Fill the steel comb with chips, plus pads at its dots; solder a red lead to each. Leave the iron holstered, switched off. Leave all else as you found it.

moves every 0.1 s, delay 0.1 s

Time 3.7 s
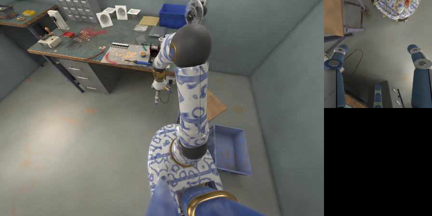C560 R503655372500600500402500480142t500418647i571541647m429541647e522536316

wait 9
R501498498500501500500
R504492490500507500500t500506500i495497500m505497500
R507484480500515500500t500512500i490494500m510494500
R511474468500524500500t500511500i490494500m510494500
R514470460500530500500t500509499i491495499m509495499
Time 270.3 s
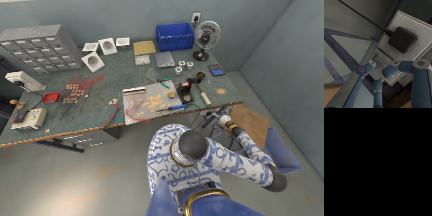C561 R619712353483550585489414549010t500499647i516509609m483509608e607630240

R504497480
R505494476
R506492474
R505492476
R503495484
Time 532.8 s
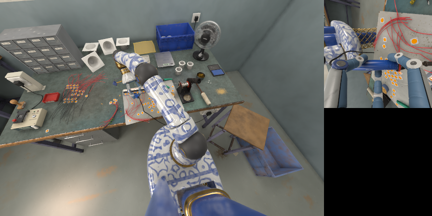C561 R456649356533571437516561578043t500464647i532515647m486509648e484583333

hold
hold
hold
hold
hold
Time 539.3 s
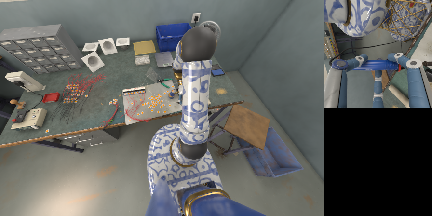C561 R544650335533571437517561577043t500464647i532515647m486509648e523545320

hold
hold
hold
hold
hold
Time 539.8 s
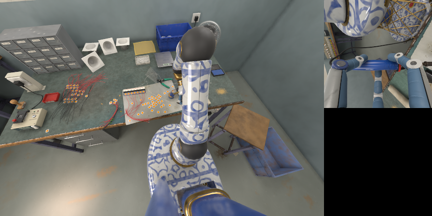C561 R544651335532571437517561578043t500464647i532515647m486509648e523545320

hold
hold
hold
R499498500
R494491502
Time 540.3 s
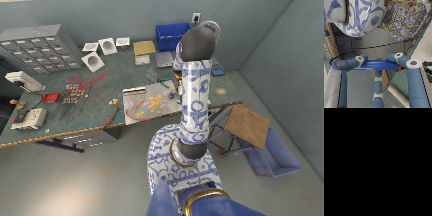C561 R544651335532571437517561578043t500464647i532515647m486509648e523545320

R485485506
R469485512
R455490518
R448494521
R447497521
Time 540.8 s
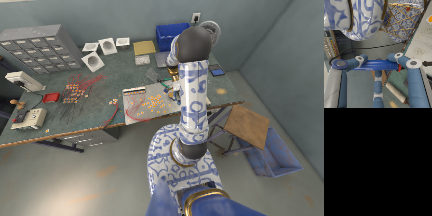C561 R535646339533571438517561578043t500464647i532515647m486509648e519546320

R447499520
R447500520
R447502520
R447503521
R446505521
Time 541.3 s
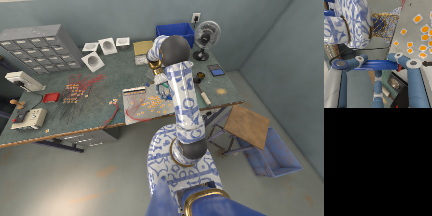C561 R505644351533571437517561577043t500464647i532515647m486509648e508555327

R448506520
R457509516
R469511512
R484508506
R495503502
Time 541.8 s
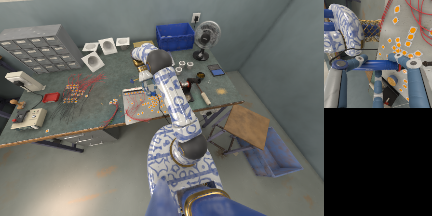C561 R483647359533570437517561577043t500464647i532515647m486509648e496570334

hold
hold
hold
hold
hold
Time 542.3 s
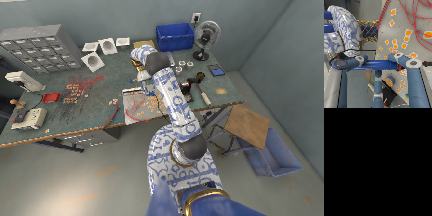C561 R480649360533571437517561577043t500464647i532515647m486509648e495572335

hold
hold
R498500501
R496501501
hold
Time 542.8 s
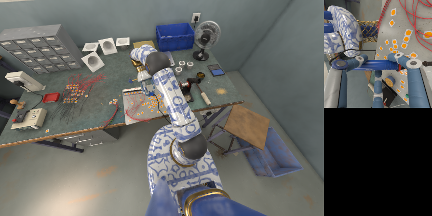C561 R480649360533571437517561578043t500464647i532515647m486509648e495572335

hold
hold
hold
hold
hold
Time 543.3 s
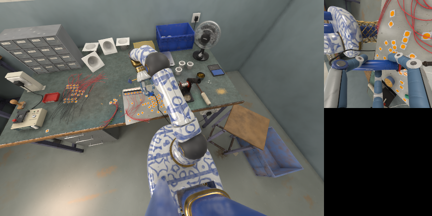C561 R479649361533571437517561577043t500464647i532515647m486509648e495572335

hold
hold
hold
R500500501
R500501501
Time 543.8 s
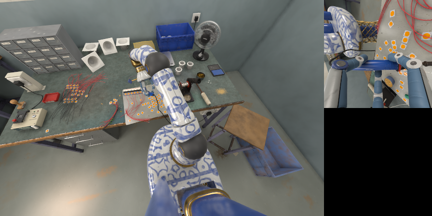C561 R479649361533571437517561578043t500464647i532515647m486509648e495572335

R500502500
R500502499
hold
hold
hold
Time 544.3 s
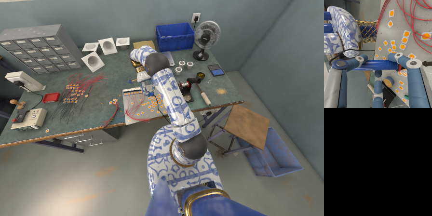C561 R479650361533571437517561578043t500464647i532515647m486509648e495573335

hold
hold
hold
hold
R501501500
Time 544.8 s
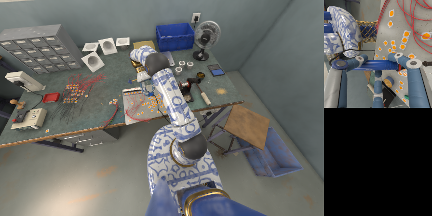C561 R479650361533571437517561578043t500464647i532515647m486509648e495573335

R502502500
hold
hold
hold
hold
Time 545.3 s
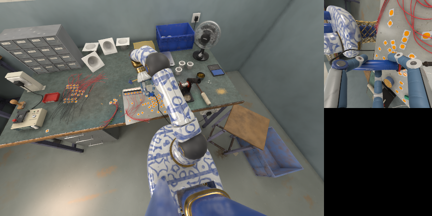C561 R479651361533571437516561578043t500464647i532515647m486509648e495573335

hold
hold
hold
hold
hold
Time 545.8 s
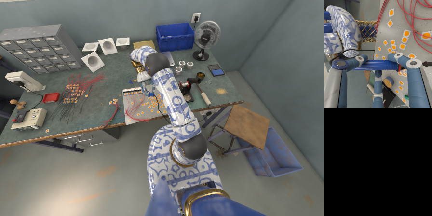C561 R479651361533571438516561578043t500464647i532515647m486509648e495573335

hold
hold
hold
hold
hold
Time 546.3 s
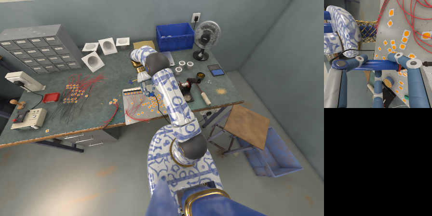C561 R479651361533571438516561578043t500464647i532515647m486509648e495573335

hold
hold
hold
hold
hold
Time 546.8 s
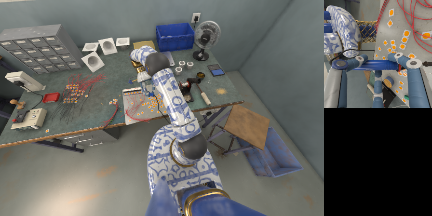C561 R479651361533571438516561578043t500464647i532515647m486509648e495573335

hold
hold
hold
hold
hold
